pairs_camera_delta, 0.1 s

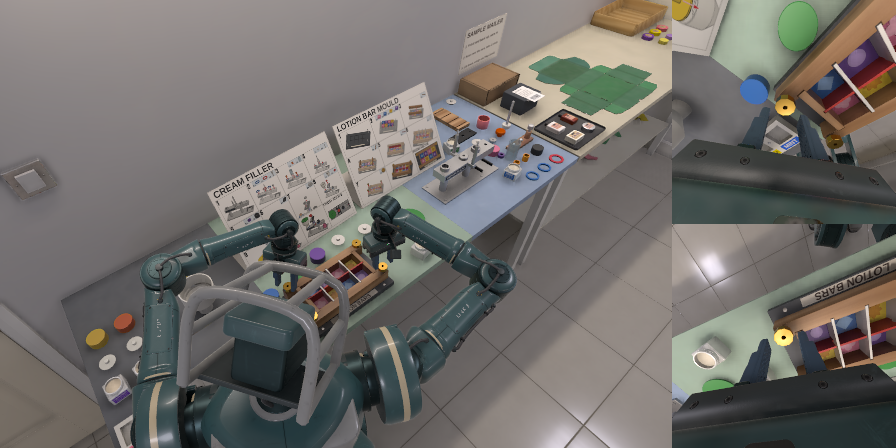R 136 108 1194, 5 68 73, -88 38 -29, 39. L -141 168 1159, -4 80 60, 92 27 -29, 39. Base. Camera 1056, -5 -68 -73

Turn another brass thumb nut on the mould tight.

R: position x=+0 y=+0 z=+0 rotation rx=+0.0 ry=+0.1 rz=+0.0 | L: position x=+1 y=+0 z=+0 rotation rx=+1.1 ry=-13.5 rz=-15.0 | base forward=+0 left=+0 turn_left=+0.0
